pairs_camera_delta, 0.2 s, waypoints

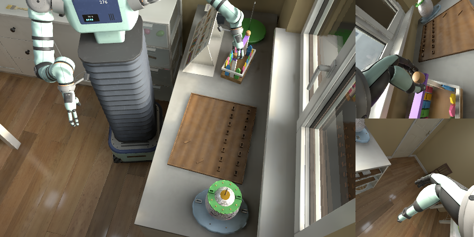R -419 -19 1243, 3 52 85, 5 85 -52, 81, tips 13 -10 103, 18 89 104, 3 90 105. L 316 -344 1602, 3 52 85, -37 -79 49, 36, tips 12 -15 105, 18 -63 105, 3 -63 105. Base. Camera 1405, -3 -52 -85

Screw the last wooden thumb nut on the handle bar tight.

R: position x=+0 y=+0 z=+0 thumb thumb_x=+0 thumb_y=+0 thumb_z=+0 | L: position x=-1 y=+0 z=+1 rotation rx=+0.0 ry=+0.5 rz=+0.9 grip=-9 thumb thumb_x=+0 thumb_y=-6 thumb_z=+0 index index_x=+0 index_y=+5 index_z=+0 middle middle_x=+0 middle_y=+4 middle_z=+1 | base forward=+0 left=+0 turn_left=+0.0
